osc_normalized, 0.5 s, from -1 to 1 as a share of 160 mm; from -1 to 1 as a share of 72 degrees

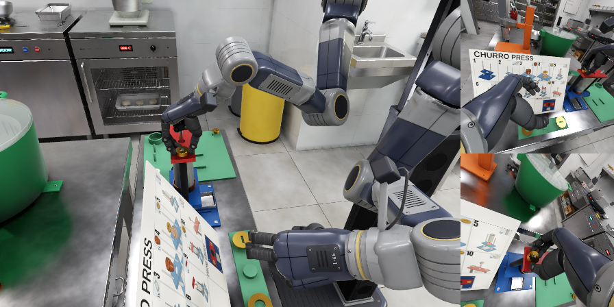R 527 18 252, 0 -1 -100, 93 -36 0, 18, tips 13 26 124, 26 62 126, 5 58 124, -10 43 56, -22 42 51. L 386 286 251, 7 -74 -67, -100 -9 0, 59, tips 15 -9 124, 23 -84 125, 6 -84 125, -10 -41 66, -21 -39 60. Base. Camera 532 580 643, -17 -79 -59, -98 18 4

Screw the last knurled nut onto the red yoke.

[0.001, 0.001, 0.002, 0.000, -0.002, -0.163, 0.93, -0.011, -0.009, 0.013, 0.000, 0.000, 0.000, -0.003, -0.017, -0.011, 0.000, 0.000, 0.000, 0.000, 0.000, 0.000, 0.000, 0.000, 0.000, 0.000, 0.000, 0.000, -0.23, 0.000, 0.000, 0.000, 0.000, 0.000, 0.000, 0.000, 0.000, 0.000, 0.000, 0.000, 0.000, 0.000, 0.000, 0.000, 0.000, 0.000, 0.000]
